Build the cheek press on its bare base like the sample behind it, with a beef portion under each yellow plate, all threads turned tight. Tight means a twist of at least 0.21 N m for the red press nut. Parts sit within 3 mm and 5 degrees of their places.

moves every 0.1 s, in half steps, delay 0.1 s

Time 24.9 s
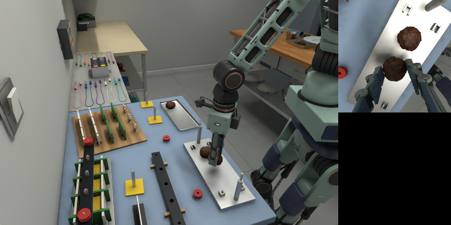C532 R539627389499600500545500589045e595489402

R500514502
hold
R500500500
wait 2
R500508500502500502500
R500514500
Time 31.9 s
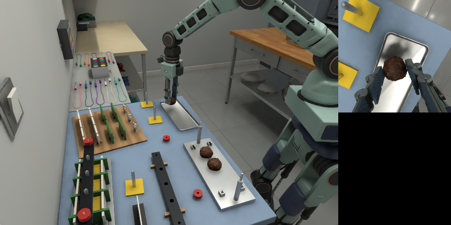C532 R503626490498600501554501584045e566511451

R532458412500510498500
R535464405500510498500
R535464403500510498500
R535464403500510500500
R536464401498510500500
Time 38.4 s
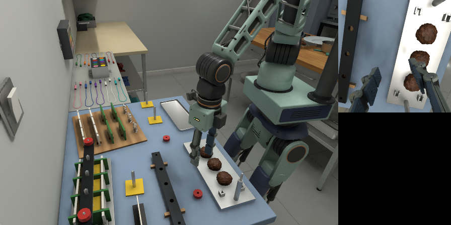C532 R525618381498600501569501572058e579487416

B529474528
B525477524
B520481519
B515486514
B509492508
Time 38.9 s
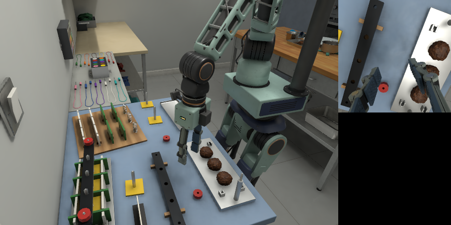C532 R515618384498600500561501579058e565487424

hold
hold
R484500509500502500468 B500500500
R464500522500506500500
R439500534500510500500
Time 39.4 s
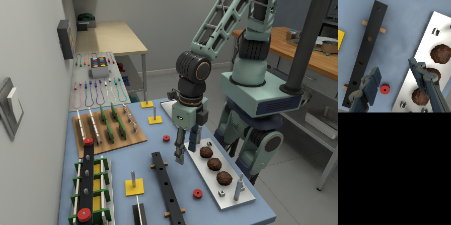C532 R512618385498600500561501579055e562488424

R424498541500512500500
R412498549500516500500
R409498553500516500500
R407498553500516500500
R408498551500514500500
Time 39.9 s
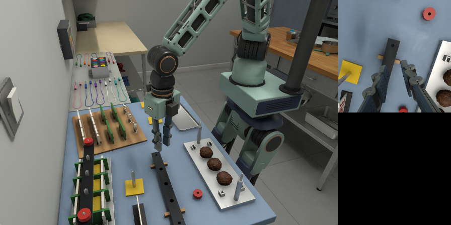C532 R493618396499600501570501572026e553490426

R407500553500514500500
R407500553500516502500
R409498553500516502500
R407498553500516502500
R407500553500516500500
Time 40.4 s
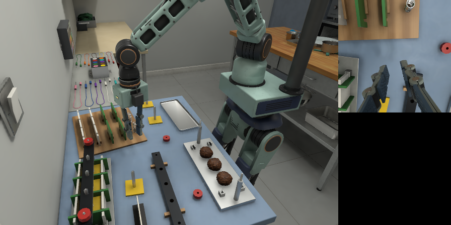C532 R468617410499600501579500561026e538497428

R407500553500516500500
R408498551500514502500
R410498549500514502500
R417500546500514502500
R426500542500512502500
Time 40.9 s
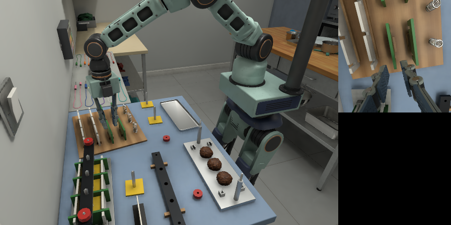C532 R443617425500600501587500549026e521509433

R443500533500510502500
R459498523500508502500
R475500514
R487500506
hold
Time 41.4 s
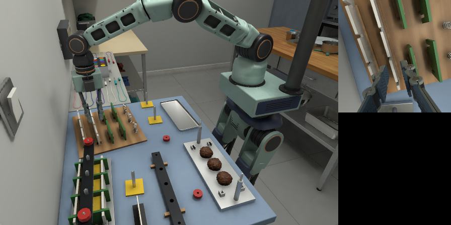C532 R428617433499600501591500541026e512518439

hold
hold
R500512498
R499528494
R500540490
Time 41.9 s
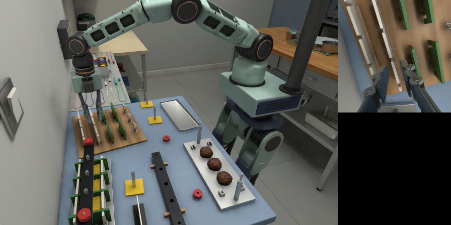C532 R428620432499600501591501541026e511520438

R500544488
R501538492500498500500
R500528498
R500516500
R500508500
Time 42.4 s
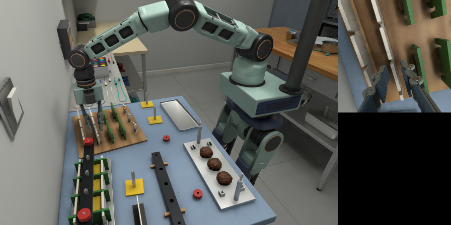C532 R428628431499600501591500542026e509524437

R500502500
hold
R500500500500500500474
hold
hold
hold
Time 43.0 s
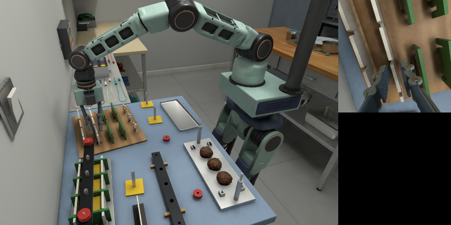C532 R428629431499600501591501542019e509524437

hold
hold
hold
hold
R500484500
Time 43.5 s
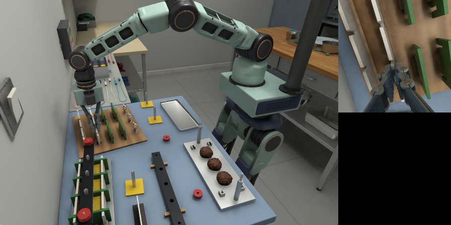C532 R428629431499600501591501542005e509524437

R500468500
R507450497
R520440489500502500500
R552446473
R578460459500502500500e565434467
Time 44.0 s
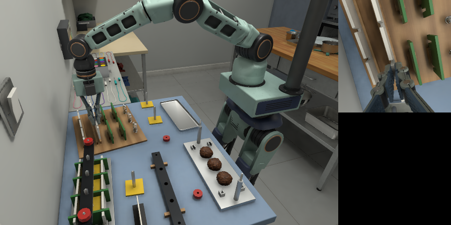C532 R431618429498600500591501541005e512518437

R594474450502502500500
R596482450502504498500
R598490450
R598496450500504498500
R598500448
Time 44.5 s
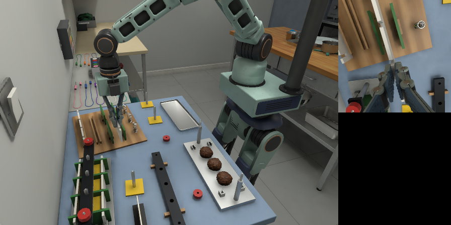C532 R459612414498600501592501539005e535499428

R597500448500502498500
R596502450500504498500
R596502450
R597502448500502500500
R596500450500504500500
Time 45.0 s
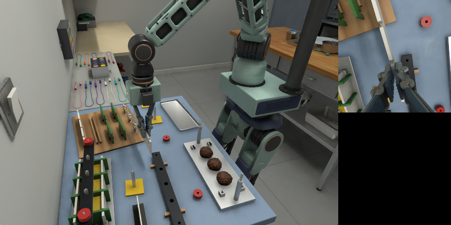C532 R483613402498600501593501536005e549492426

R598502450
R596502450500502498500
R597502448500504498500
R597500448
R596502450500502500500
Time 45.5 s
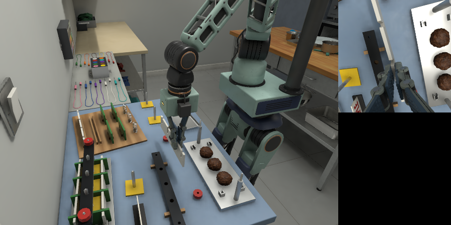C532 R510613388498600501594501533005e565487424

R594502450500502500500
R587504454500504498500
R578508459
R554520473
R525530486500500500500
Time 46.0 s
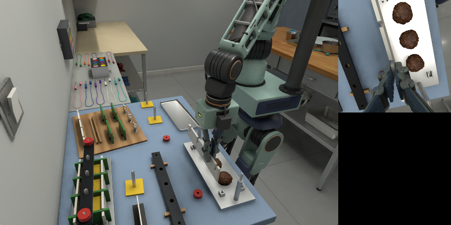C532 R534616375499600501595501531005e579487422

R507528497
R500516500
hold
R500500500
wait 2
R500502500
R502506498498500500500
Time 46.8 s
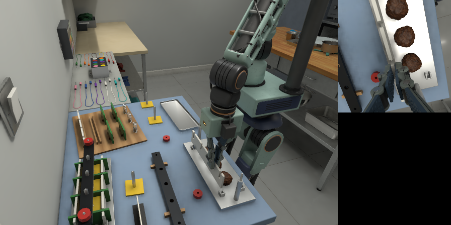C532 R535620375499600501595501531005e578488419

R505510497
R505510497
R507510497498500498500
R505508497
R502508500498500498500
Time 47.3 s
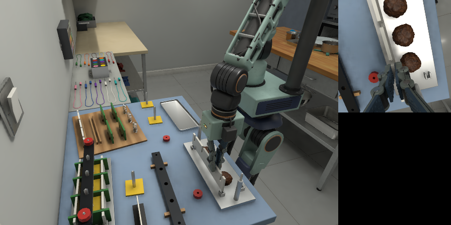C532 R536622374500600500595501531005e578489419

R500508500498500500500
R498506500498498500500
R498504500498496500500
R498502502
R497502504498498500500
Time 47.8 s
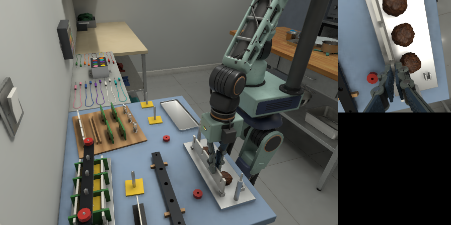C532 R536624374500600498595500532005e576490418

R499502504
R499504504500500500500
R497504504
R498502502500502500500
R496502501
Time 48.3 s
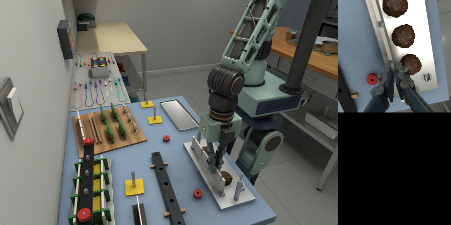C532 R536625374501600497595500532005e575489419

R496502501502502500500
R496502499
hold
R498506500502502502500
R500510498504500503500
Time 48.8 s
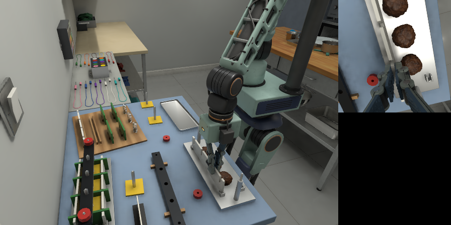C532 R536625374501600498595499531005e576490417

R500512498
R500510498502500502500
R500506498
hold
hold
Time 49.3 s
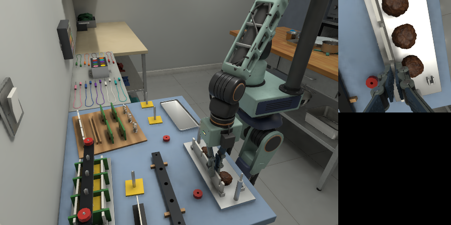C532 R536628374500600500595500531005e576492415

R500500500500500500512
hold
hold
hold
hold
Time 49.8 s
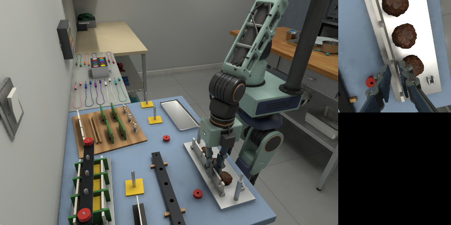C532 R536628374500600500595500531018e576492415

hold
R500480500500500500508
R498460502
R480448511
R454452520
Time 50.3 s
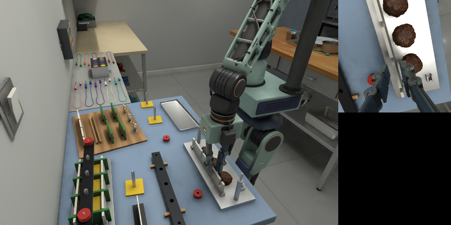C532 R536623374499600500595500531026e577490418

R425470532500498500500
R408490539
R401500543500496502500
R399502543e454512496
R399502545500498502500
